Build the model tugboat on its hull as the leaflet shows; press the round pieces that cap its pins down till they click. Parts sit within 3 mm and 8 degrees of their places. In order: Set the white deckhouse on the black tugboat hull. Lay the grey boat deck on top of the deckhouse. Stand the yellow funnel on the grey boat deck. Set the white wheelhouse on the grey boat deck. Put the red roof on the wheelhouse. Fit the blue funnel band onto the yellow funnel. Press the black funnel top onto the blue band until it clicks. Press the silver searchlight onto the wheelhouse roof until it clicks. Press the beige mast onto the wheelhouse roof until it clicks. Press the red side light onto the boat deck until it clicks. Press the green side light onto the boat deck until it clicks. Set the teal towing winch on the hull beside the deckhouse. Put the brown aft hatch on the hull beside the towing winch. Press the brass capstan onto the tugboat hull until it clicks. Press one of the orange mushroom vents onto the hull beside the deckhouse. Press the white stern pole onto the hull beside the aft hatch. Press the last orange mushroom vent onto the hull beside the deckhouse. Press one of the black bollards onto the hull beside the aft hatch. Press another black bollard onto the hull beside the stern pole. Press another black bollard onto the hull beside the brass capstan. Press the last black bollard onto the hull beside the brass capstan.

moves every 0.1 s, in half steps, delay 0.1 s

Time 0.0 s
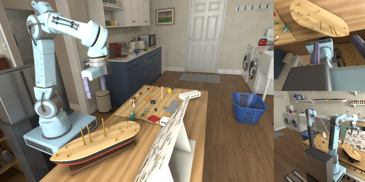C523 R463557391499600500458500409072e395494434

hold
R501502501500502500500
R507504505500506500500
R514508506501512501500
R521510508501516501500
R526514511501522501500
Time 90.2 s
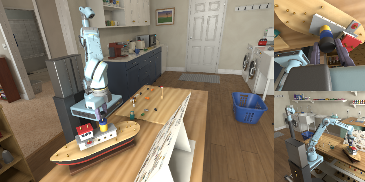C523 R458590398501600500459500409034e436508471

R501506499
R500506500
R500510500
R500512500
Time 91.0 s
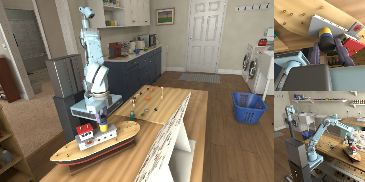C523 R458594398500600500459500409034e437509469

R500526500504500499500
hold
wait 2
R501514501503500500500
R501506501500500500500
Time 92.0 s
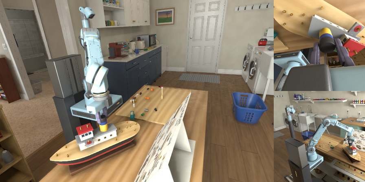C523 R458594398501600500459500409034e437509469

hold
R501494501499500501510
hold
R500498500
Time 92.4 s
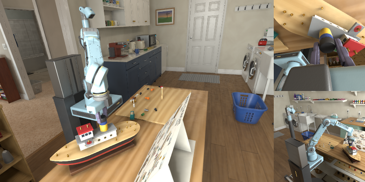C523 R458594398501600499459500409037e436509470

hold
R500500500
R500490503
R501480504
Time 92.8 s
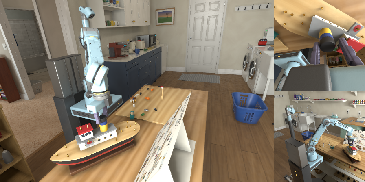C523 R458593398501600499459499409045e437509470

R504466507
R509456516
R523458541
R540470566500502500500
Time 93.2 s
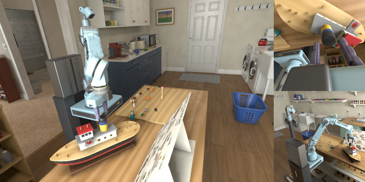C523 R459587400501600499459499409045e436506473

R552488585501502499500
R555500593501502499490
R557510597
R558520596
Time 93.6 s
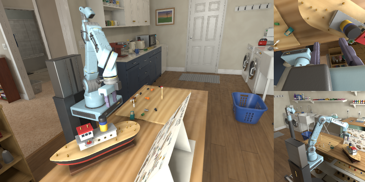C523 R469583417501600499457500410044e435501485

R558528596499502499500
R554532591
R554538591
R554542591501502499500
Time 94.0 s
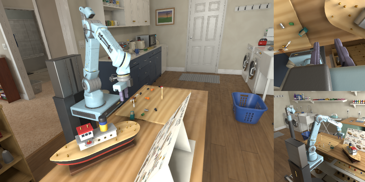C523 R482588437502600498456499410035e436498495

R551548588
R551552588
R550558584
R549562582
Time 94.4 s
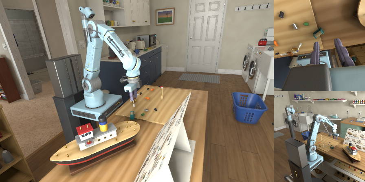C523 R493599456502600498456499410035e442499499

R546566576501502499500
R545568572
R537568563
R531566553
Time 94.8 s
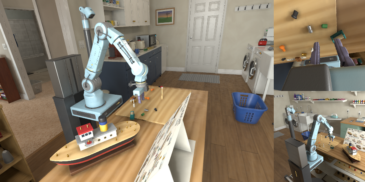C523 R503613473503600499455500411035e453503502

R523558538
R515550526499502499500
R508536512
R503522503
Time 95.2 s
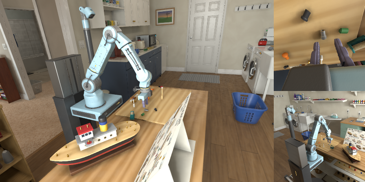C523 R509626482503600498454500411035e463508503

R500510500
hold
hold
hold
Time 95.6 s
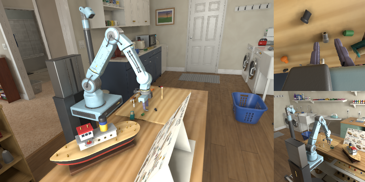C523 R509629483503600498454500411035e466510502

hold
R497506497501498501500
R498516494
R498524494
R497528497501500499500
R496524496
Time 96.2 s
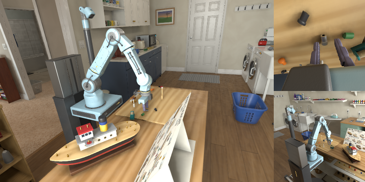C523 R509632482503600499455500411035e467512501

R498516494
hold
R500502500
R500500500500500500465
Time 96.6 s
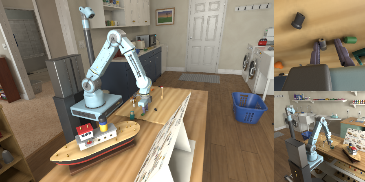C523 R508635481503600499455501411035e469514498

hold
hold
hold
hold
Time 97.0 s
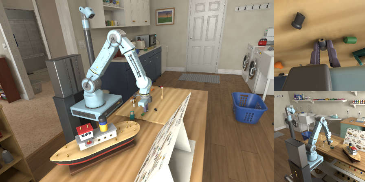C523 R508635481503600499455501411017e469514499

hold
hold
hold
R500490500
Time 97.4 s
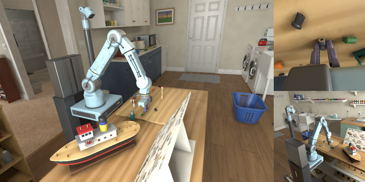C523 R508635481503600499455501411016e469514498

R499478499501502501500
R492464491501506504500
R484454482504512507500
R477448475506518510500
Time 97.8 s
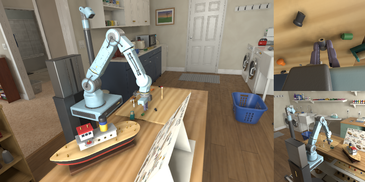C523 R508631480502600500453501412016e466511499

R474444467508524512500
R468444461510530515500e472484498
R466446458512532516500
R464450457513532515500
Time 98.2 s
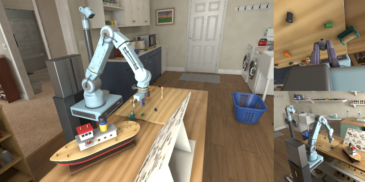C523 R502619474494600506438501422016e459507499

R463454455515532514500
R464458457516532512500
R466462458516532512500
R466464458518532511500
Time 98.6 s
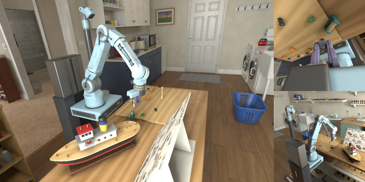C523 R494609464487597519421501439016e455505495

R466466458518532511500
R466468458519532510500
R467470460518532508500
R467470457519532507500
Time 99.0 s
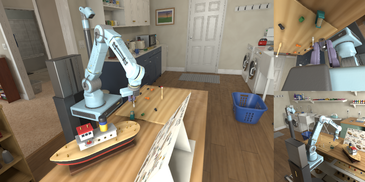C523 R486601456486592536408501461016e452506489

R468472458520532504500
R468476458520532504500
R468476458521532503500
R470478457520532501500
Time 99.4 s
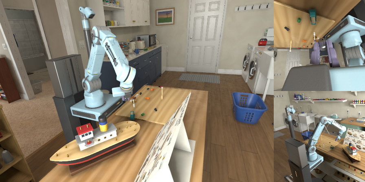C523 R479595447493586551401501485016e449508481

R470478457520532501500
R470478457521534500500
R470480457521534497500
R470482457520532496500
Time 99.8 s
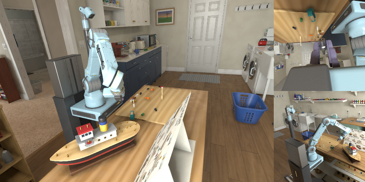C523 R473590437507577564401501510016e445511472

R471484456519532494500
R470484454519532494500
R471484456519532494500
R473486454519532491500
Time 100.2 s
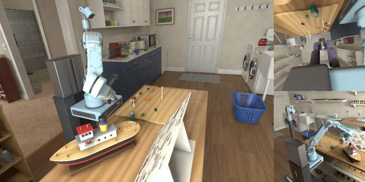C523 R466586428527566570406501534016e440514463

R471488456518532490500
R470488454516532488500
R472488453516534488500
R473490452516534488500
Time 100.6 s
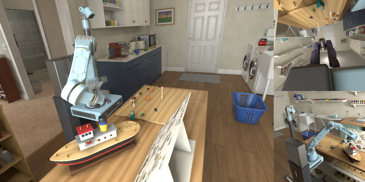C523 R460583418548554569417502556016e432518455

R472490453515532487500
R470492451514532485500
R470494451512532484500
R472496450512534484500
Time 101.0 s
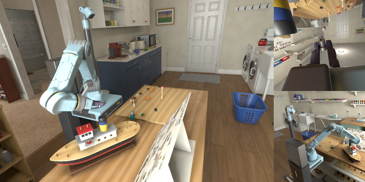C523 R454581407569541560434502575016e425522449

R472496450511532482500
R470500451510532481500
R469500450508532482500e470518481
R470504449508532482500e470518481
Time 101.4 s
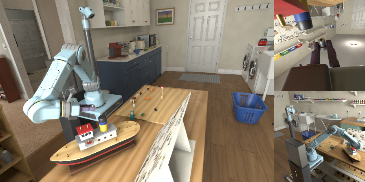C523 R447580396586526543455502589016e419527444

R469506450507532481500e468518483
R472510453505530482500e474520483
R474512459502526485500
R481516466502522487500
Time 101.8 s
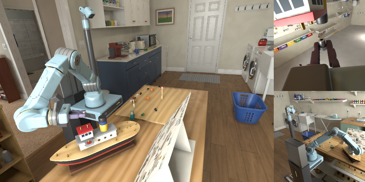C523 R441582385597512522477502597016e412531439

R483520475502518490500
R491520487
R498518494501504499500
R501510499
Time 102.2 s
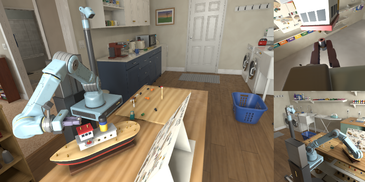C523 R437586380599505510490502599016e411535436

R501502501500500500500
hold
R500500500
hold
R499506501
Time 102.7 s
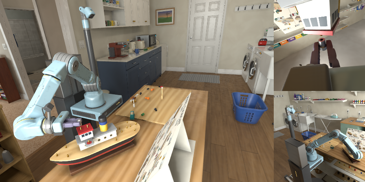C523 R437587380599505509490502600016e411536436

R499510501501500499500
R497510500
R500508500
R500506500
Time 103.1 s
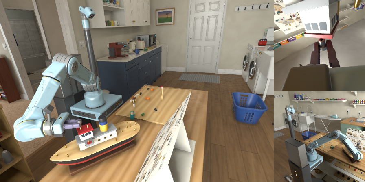C523 R437589380599504509491501600016e410537435

R500508500
R500510500
R500514500
R500516500500500503500
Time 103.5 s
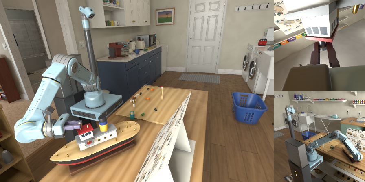C523 R437590380599504509491501600016e410538435

R500516500
R500518500498500504500
R500520500497500505500
R500516500
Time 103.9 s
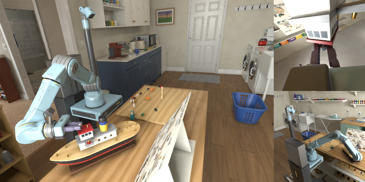C523 R437592380599505509491502600016e410539434

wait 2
R500508500
R501504501499500501500
R501502501
R501500501500500500500
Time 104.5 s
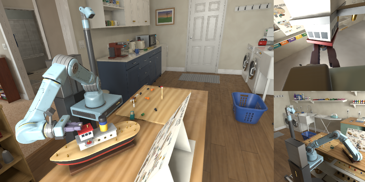C523 R437592380599505509491503600016e411538434

hold
hold
R500500500500500500510
hold
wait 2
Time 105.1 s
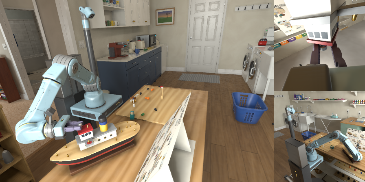C523 R437592380599505509491503600026e411538434

R497496500
R490488498
R483476499500498500500
R479466503501496501500
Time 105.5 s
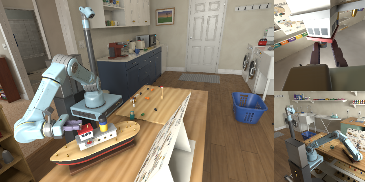C523 R436590380599505509491503600026e410538435

R492462521500492506500
R516464548496484514500
R544468571496476520500
R556474581496472522500
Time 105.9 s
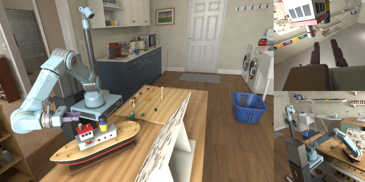C523 R437583386598512518482503598026e409531439

R560482589493470525500
R561488587492470524500
R564490587492470524500
R566494589490470525500e559458563
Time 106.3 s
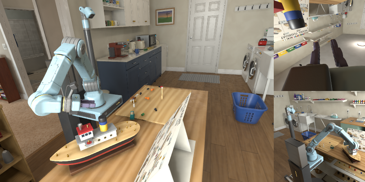C523 R450579405588530537461503592026e419519451

R563498589487470522500e557462564
R561500587487470522500
R563502586486470520500
R563504583485470519500
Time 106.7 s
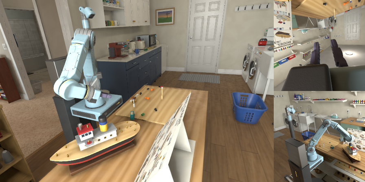C523 R464578425571548551441502581026e430510465

R563506586483470520500
R563506586482470519500
R563506583482470516500
R563510583482470516500
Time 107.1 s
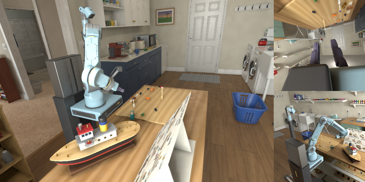C523 R478580443551564558424502565026e438504480

R563512583479472516500
R563512583479472513500
R565512582478470511500
R565514582477470510500
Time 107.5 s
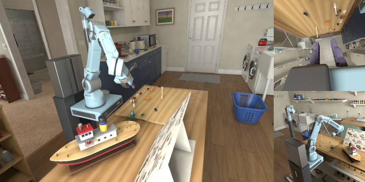C523 R491582461530577556411501546026e442501492

R566516583477470510500
R563518580477472507500
R565520579476472506500
R566520580476470506500
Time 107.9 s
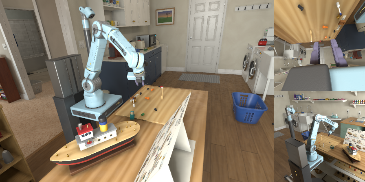C523 R506586478513588546403501525026e447500502

R567522582477470504500
R565522579476472503500
R563524577474472501500
R568528579475470498500
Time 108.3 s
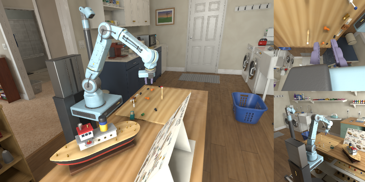C523 R520591496501595531400500502026e454502511

R568530579476470497500
R566532578476472497500
R562534573478474496500
R557534564479476495500
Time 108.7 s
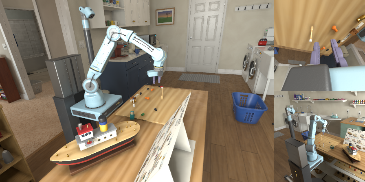C523 R535598513497599512402500480026e465507521

R546532552483480493500
R536534540488484495500
R523530525493490498500
R511524512
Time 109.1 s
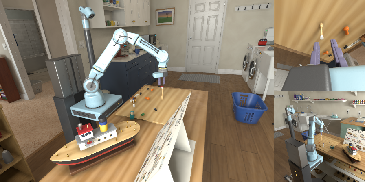C523 R544605523500600501406500466026e473514530

R501514501499498499500
hold
hold
R500500500
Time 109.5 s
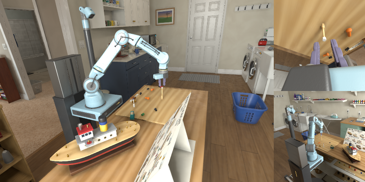C523 R545608524500600500406500465026e475515531

hold
R499504499
R496512498
R495520497503502500500
R496528498
R496528498
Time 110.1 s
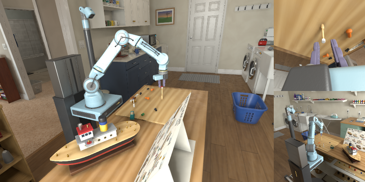C523 R544610523500600501406500465026e475516531

R496520498
R497510497
hold
hold
